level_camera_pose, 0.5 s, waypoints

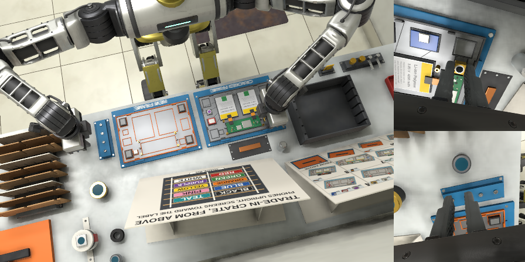R -351 909 250, 0 100 0, -24 0 97, 16. L 201 963 333, 0 100 0, 24 0 -97, 15. Base. Camera 989, -2 96 29, 100 2 0
R412727312500600500476500597016 L550741333500600500524500403015 B500500500

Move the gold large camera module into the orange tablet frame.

L506736322500600500524500403011
